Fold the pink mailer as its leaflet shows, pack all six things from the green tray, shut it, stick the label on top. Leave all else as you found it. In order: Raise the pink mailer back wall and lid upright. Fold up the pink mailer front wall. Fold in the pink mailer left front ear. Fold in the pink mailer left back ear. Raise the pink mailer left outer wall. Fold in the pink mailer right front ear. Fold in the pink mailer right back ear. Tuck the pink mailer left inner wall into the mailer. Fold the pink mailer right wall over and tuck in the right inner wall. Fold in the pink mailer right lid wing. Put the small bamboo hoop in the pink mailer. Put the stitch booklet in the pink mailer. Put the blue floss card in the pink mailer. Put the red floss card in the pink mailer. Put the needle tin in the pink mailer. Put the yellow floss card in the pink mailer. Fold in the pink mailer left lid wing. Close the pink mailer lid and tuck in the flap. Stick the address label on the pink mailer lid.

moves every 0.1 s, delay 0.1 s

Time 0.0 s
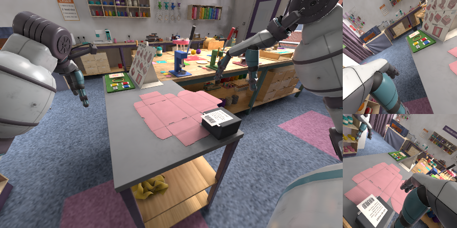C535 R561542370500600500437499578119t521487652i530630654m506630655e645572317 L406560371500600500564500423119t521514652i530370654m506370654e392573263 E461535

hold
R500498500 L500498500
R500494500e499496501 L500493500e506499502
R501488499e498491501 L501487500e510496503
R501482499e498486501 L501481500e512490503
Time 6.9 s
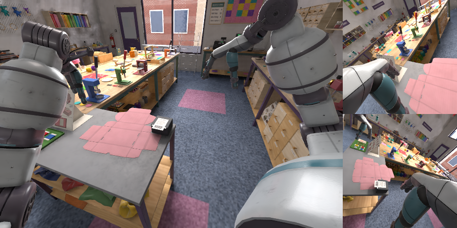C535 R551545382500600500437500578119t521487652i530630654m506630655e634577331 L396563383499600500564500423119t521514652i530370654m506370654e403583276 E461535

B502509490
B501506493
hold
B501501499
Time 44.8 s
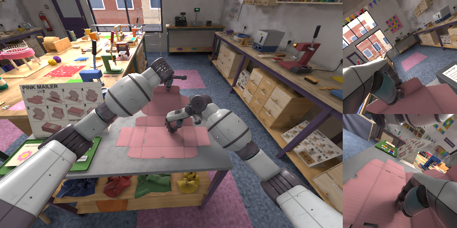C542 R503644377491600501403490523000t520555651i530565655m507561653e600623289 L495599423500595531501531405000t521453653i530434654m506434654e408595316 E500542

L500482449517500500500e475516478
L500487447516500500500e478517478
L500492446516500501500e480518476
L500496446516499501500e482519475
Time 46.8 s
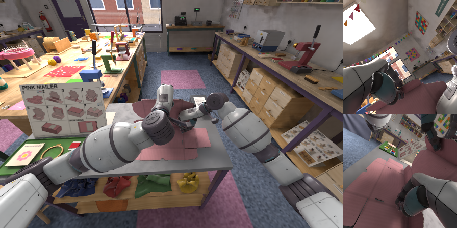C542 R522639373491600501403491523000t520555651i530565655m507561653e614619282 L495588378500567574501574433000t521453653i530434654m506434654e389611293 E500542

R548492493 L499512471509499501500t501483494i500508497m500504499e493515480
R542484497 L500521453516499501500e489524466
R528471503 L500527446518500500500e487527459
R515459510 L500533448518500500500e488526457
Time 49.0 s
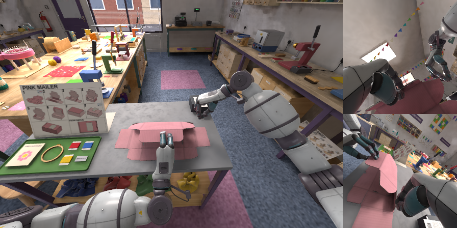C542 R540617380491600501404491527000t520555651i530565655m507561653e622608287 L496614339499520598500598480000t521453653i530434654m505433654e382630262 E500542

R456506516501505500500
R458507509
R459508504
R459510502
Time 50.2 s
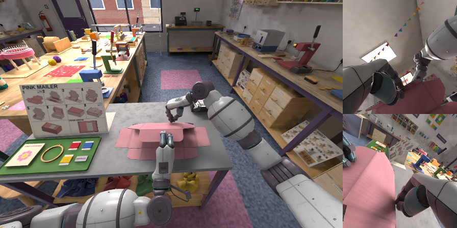C542 R503628383491600503406491533000t520555651i530564655m507561653e601616295 L496613339499520598500598480000t521453653i530434654m506433654e382629262 E500542

R500510489 L500499503
hold
hold
hold
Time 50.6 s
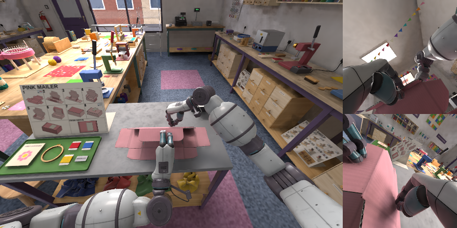C542 R503631378491600503406491534000t520555651i529564655m507561653e603619292 L496611338499519598500598481000t521453653i530434654m506433654e382629262 E500542

R500507495 L500499503
R500511491 L500496503
R500514489 L500495503
R500515490 L500494502
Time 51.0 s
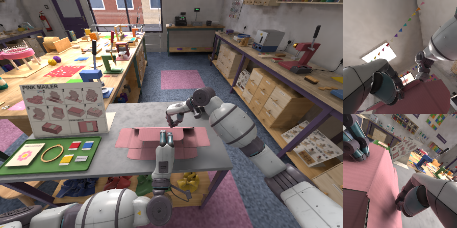C542 R504632377491600503406490534000t520555651i529564655m507561653e604620291 L496610338499520598500598480000t521453653i530434654m506433654e382629262 E500542

R500514492
hold
R500513497
hold
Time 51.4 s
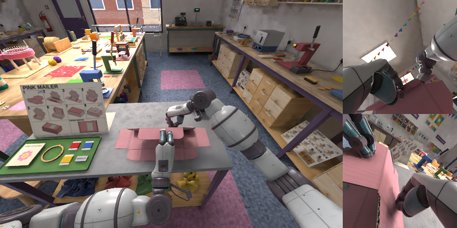C542 R503633375490599503406489534000t520555651i529564655m507561653e604621289 L496609339499520598500598480000t521452653i530434654m506433654e382629263 E500542

hold
hold
hold
hold
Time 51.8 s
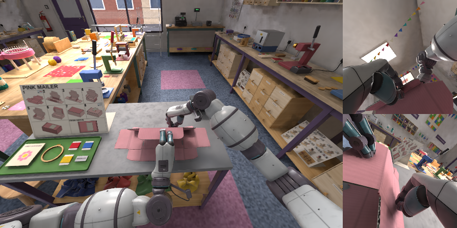C542 R503633375490599503406489534000t520555651i529564655m507561653e605621289 L496609338499520598500598480000t521452653i530434654m506433654e382629263 E500542

hold
hold
hold
hold
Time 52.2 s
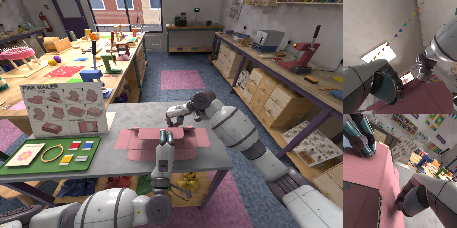C542 R503634375490599503406490534000t520555651i529564655m507561653e604621289 L496609339499520598500598480000t521452653i530434654m506433654e382629263 E500542

hold
hold
hold
hold
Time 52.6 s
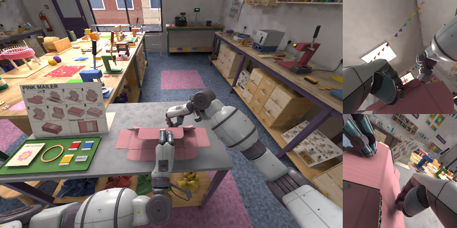C542 R503634375490599503406490534000t520555651i530564655m507561653e605621289 L496609339499520598500598480000t521452653i530434654m506433654e382629263 E500542

hold
hold
hold
hold
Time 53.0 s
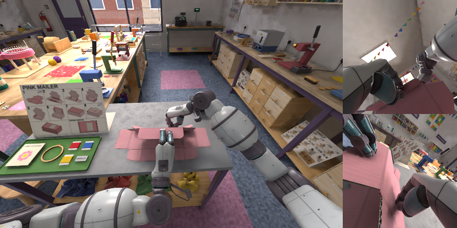C542 R503634375490599503406490533000t520555651i530564655m507561653e605621289 L496609339499520598500598480000t521452653i530434654m506433654e382629263 E500542

hold
hold
hold
hold
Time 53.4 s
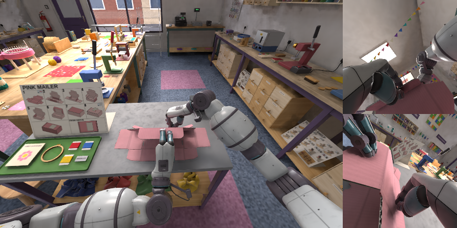C542 R503634374490599503406490533000t520555651i530564655m507561653e605621289 L496609339499520598500598480000t521452653i530434654m506433654e382629263 E500542

hold
hold
R500503504 L500491509498500500500e500496508
R500498508 L500482517496500500500e501494514
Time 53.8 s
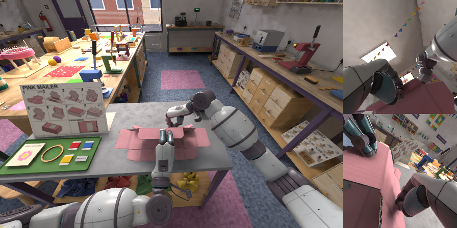C542 R503634374490599503406490533000t520555651i530564655m507561653e604621289 L496609339499520598500598480000t521452653i530434654m506433654e382629263 E500542

R500494512 L500476524495499500500e503492518
R500493514 L500478525493500500500e503492518
R500491515 L499477527492500500500e503490520
R501491517 L499480526492500500500e503491519
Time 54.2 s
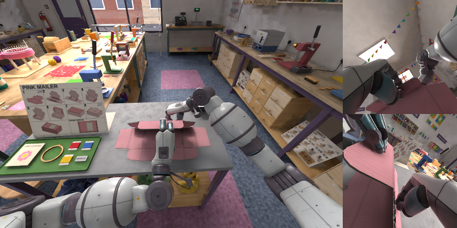C542 R503631378491600502406491533000t520555651i530564655m507561653e603619292 L496600347498527596501596473000t521452652i530434654m506433654e383626269 E500542

R506488520 L500487517495500500500
R513483522 L500495506
R525482519
R537483515 L500500499
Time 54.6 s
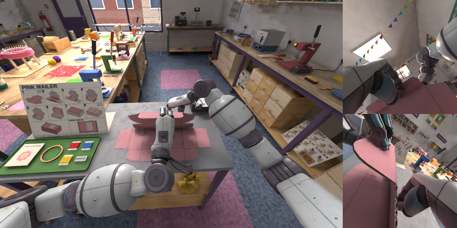C542 R506625385491600502406491533000t520555651i530564655m507561653e601614297 L495595353498534594500594466000t521452652i530434654m506433654e384623274 E500542

R546487510
R550490507
R551493503
R551498498500500500500 L500500503499500500500
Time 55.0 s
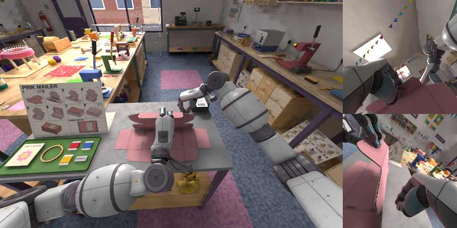C542 R523619390491600502406491533000t520555651i530564655m507561653e609609296 L495595353498534594500594466000t521452652i530434654m506433655e384623274 E500542

R551501495 L500493516493500500500
R550503492 L500485531488500500500e507487523
R542504483 L500482538486500499500e508483529
R532506471 L499485538487500500500e507482528
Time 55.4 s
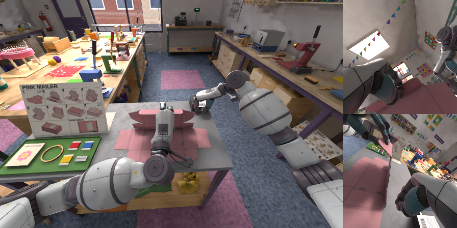C542 R544619389491600503406490533000t520555651i530564655m507561653e621607289 L495592360498542591501591458000t521452652i530434654m506433655e385621279 E500542

R518508458 L499488535487500500500e507484525
R509506454 L499489531489500500500e507485521
R503505468 L499493519493500499500e505491513
L499498508
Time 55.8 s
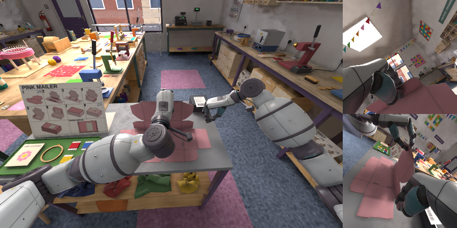C542 R553621374491600503406491533000t520555651i530564655m507561653e633609274 L495587374498557582501582443000t521452652i530434654m506433655e389615289 E500542

R499501500
hold
hold
hold
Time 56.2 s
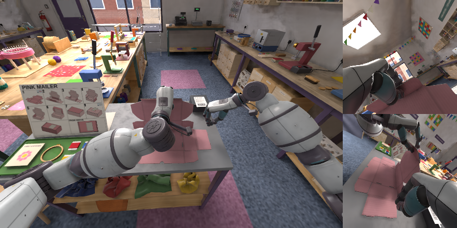C542 R554622370491600503406491533000t520555651i530564655m507561653e634609271 L495587376499559581502581441000t521452652i530434654m506433655e389614290 E500542

L501499498
R500500499
hold
L500500500
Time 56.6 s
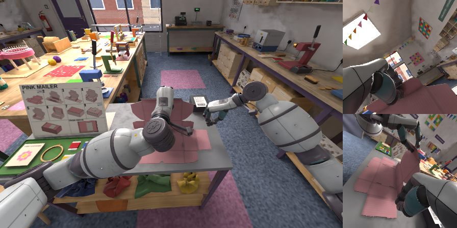C542 R554622370491600502406491533000t520555651i530564655m507561653e634609272 L495587376499559581502581441000t521452652i530434654m506433655e389614291 E500542

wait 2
Lt501492498i500506498m500503499
Lt500499500i500501500m500501500
Lt500501500i500499500m500499500
hold
Lt500500499i500499499m500499499
Lt500501500i500499500m500499500
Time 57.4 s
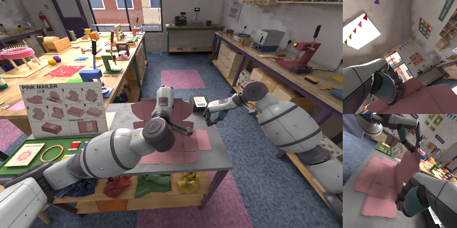C542 R554622370491600502406491533000t520555651i530564655m507561653e634609272 L495587376499559581502581441001t521454653i530432654m506432655e389614291 E500542

Lt500504500i500495500m500496500
Lt500510500i500491500m500490500
Lt500512500i500488500m500488499
Lt500512501i500488501m500488500
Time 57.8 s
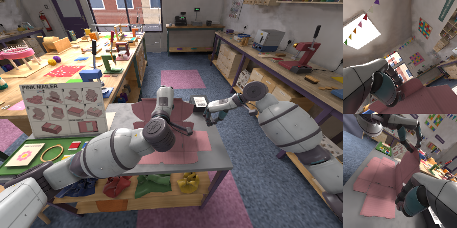C542 R554622370491600502406491533000t520555651i530564655m507561653e634609272 L495587376499559581502581441010t521458653i530427654m506427655e389614291 E500542

Lt501511501i500488501m500489501
Lt501508500i500491500m500491500
Lm500495500
Lt500502500i500498500
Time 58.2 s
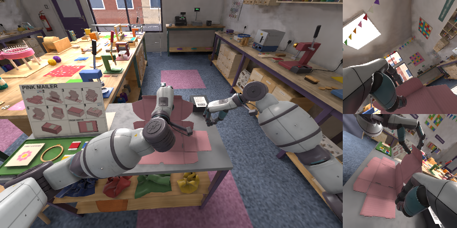C542 R554622370491600502406491533000t520555651i530564655m507561653e634609272 L495587376499559581502581441039t521472653i530412655m506412655e389614291 E500542

hold
hold
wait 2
L500497494497500500500
L500491481491501500500
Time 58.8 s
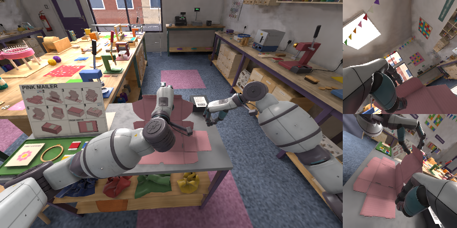C542 R554622370491600502406491533000t520555651i530564655m507561653e634609272 L495587376498559581502581441044t521474653i530410655m506410655e389614291 E500542

L500485470486501500500e506493512
L500484465483501500500e510491516
L500487471485501501500
L500494485
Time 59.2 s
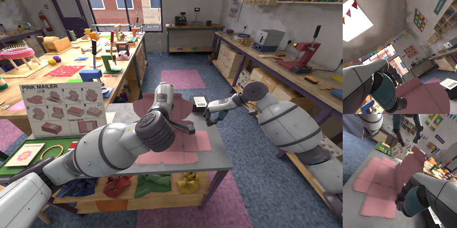C542 R554622370491600502406491533000t520555651i530564655m507561653e634609272 L495582363500573568501568427043t521474653i530410655m506410655e391612294 E500542

L500498496
L500500500499500500500
hold
hold
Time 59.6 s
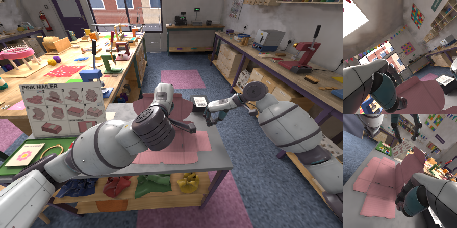C542 R554622370491600502406491533000t520555651i530564655m507561653e634609271 L495581361500577564500564423043t521474653i530410655m506410655e393611296 E500542

Lt500501500i500498500
Lt499508501i498489502m500509496
Lt500522502i496479502m501527476
Lt500531500i493469499m502534452
Lt501529497i494473496m502523452
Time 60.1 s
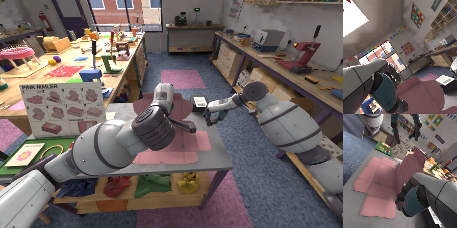C542 R554622370491600502406491533000t520555651i530564655m507561653e634609272 L495581361500577564500564423056t521489655i527393657m506432638e393611296 E500542

Lt500519496i496483496m501506467
Lt500509498m501501486
Lm501500494
hold
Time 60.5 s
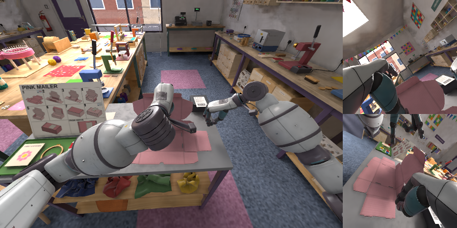C542 R554622370491600502406491533000t520555651i530564655m507561653e634609272 L495581361500577564500564423085t521514652i522370653m508446595e393611296 E500542

hold
hold
R482509496500498500500 L501517490494500500500t500497501i499510502
R464517492500496499500 L503533480488500500500t500494501i499513502e505514491
R454523490500495499500 L503542475485500500500t500491501i500514501e506517488
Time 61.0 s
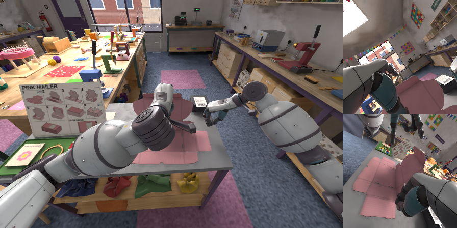C542 R551623370491600502406491533000t520555651i530564655m507561653e633610272 L495583359500578562500562422083t521513652i522373653m509446593e393612296 E500542

R454520492500495499500 L502540475485499500500t500490500i500511500e505516488
R454520493499495500500 L503541475485499500500t500490500i500510500e505517486
R454518495500496500500 L504541475485500500500t500490500i500510497e505517485
R453516501500497500500 L503541475484500500500t500489500i501511491e504517484
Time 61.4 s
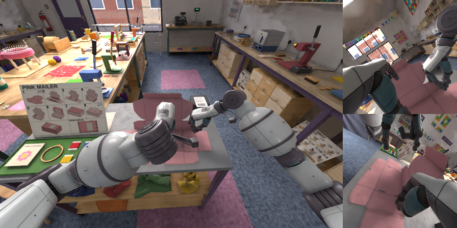C542 R533632366492600501404492526000t520555651i530564655m507561653e624616276 L497601348500589545501545411062t521500653i521390655m509446593e396619290 E500542

R452513506 L502541477485500500500t500490499i502510486e503516483
R455511508 L502539481488500500500t501490493i503509484e500515482
R460512506 L501537484491500500500t502489486i502508490e497513481
R468512504 L501534487494500500500t502489482i501509496e494511481
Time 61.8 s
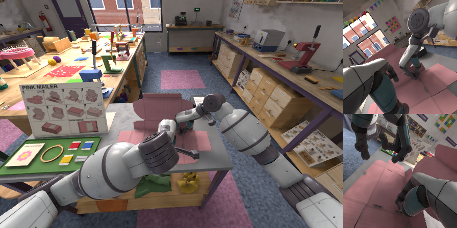C542 R513638368493600500403493523000t520555651i530564655m507561653e611621283 L498618338500597526501526403041t522487651i524406640m509446593e397626283 E500542

R476510502 L501533490496500500500t501491487i501509499e493509481
R487507500 L501534491497500500500t501492494i501506500e492509481
L500533492497500500500t500491498e492508482
L500534492497500500500t500501501i500502499m500500499e492507482
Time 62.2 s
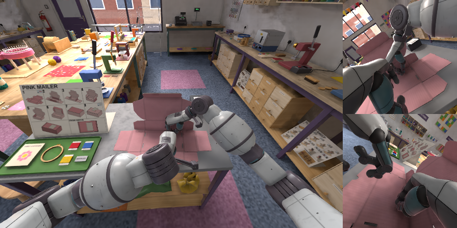C542 R503642369493600501403493523000t520555651i530564655m507561653e604623286 L498633333500598520501520402022t524474634i525416635m509446593e394630275 E500542

L501531492497500500500t500495498i501509497m500500497e493506484
R500500500 L500520495t500499499i500501500m499500500e496504489
Lt500496499i500497501m500500501
Lt500498500
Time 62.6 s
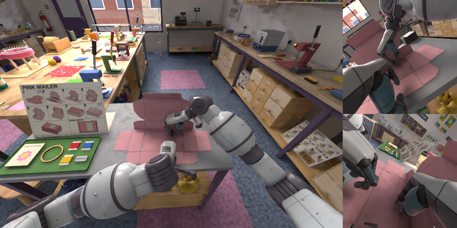C542 R503642369492600501403492523000t520555651i530564655m507561653e604623286 L498645330499599516501516401014t524468633i526422634m509446591e392632269 E500542

hold
hold
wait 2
L500500501
hold
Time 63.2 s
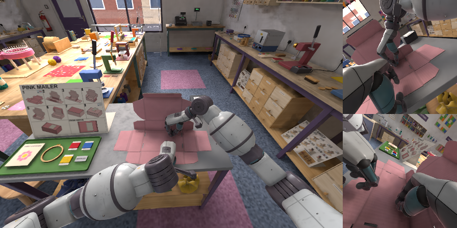C542 R503642369492600501403492523000t520555651i530564655m507561653e604623286 L498645330500599516501516401014t524466633i526417635m509446593e392632269 E500542

hold
hold
R502502498
R504503496500501500500
R504503496
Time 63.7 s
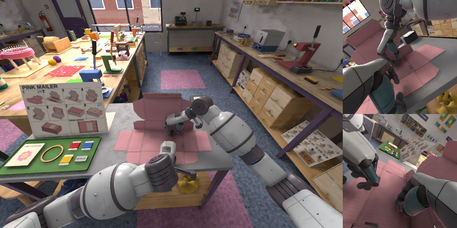C542 R503643368492600501403492523000t520555651i530564655m507561653e604624285 L498645330500599516501516401014t524466633i526417635m509446593e392632269 E500542

hold
hold
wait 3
R499500501
hold
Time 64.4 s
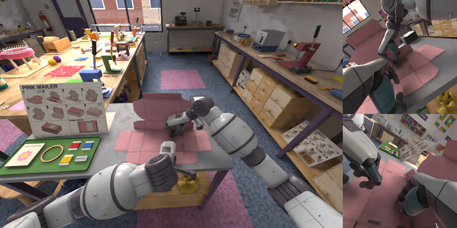C542 R504643368492600501403492524000t520555651i530564655m507561653e605624284 L498645330500599516501516401014t524466633i526417635m509446593e392632269 E500542

hold
hold
hold
R501503500
R500506500
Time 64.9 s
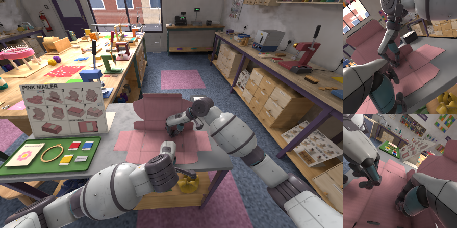C542 R503643368492600501403492524000t520555651i530564655m507561653e605624284 L498645330500599516501516401014t524466633i526417635m509446593e392632269 E500542

R500507500
R500508500
R500511500
R500514500
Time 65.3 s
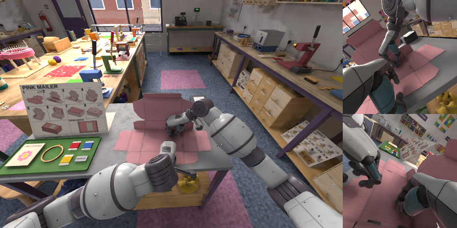C542 R504644368492600501403492524000t520555651i530564655m507561653e605624284 L498645330500599516501516401014t524466633i526417635m509446593e392632269 E500542

R500517500
R500519500
hold
hold
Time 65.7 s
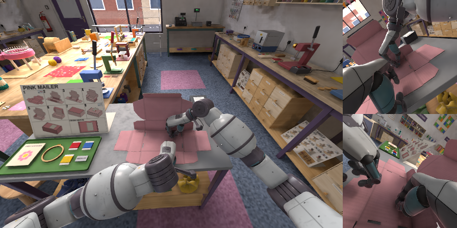C542 R504644369491600501403491524000t520555651i530564655m507561653e605625285 L498645331500599516501516401014t524466633i526417635m509446593e392633270 E500542

R500520500 L499507501
R500521500 L499512499500501500500
R500523500 L499513499
L499510501
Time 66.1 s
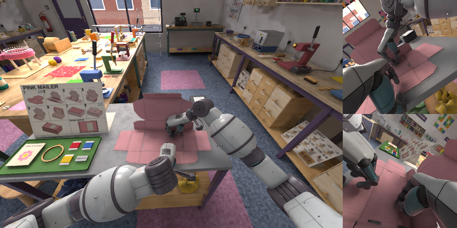C542 R504644369491600501403491524000t520555651i530564655m507561653e605625285 L498648330500599516500516401014t524466633i526417635m509446593e391633268 E500542

L500506503
R499524500
Lt500500501
hold
hold
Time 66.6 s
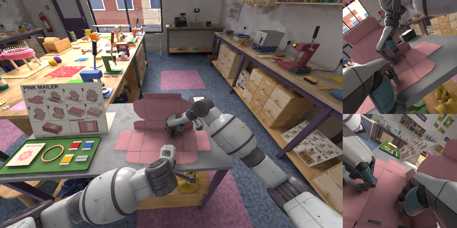C542 R503644369491600501403491524000t520555651i530564655m507561653e605625285 L498649330500599516500516401014t524466633i526417635m509446593e390633267 E500542

hold
L500501508
L500501512
L499501514
L499501513
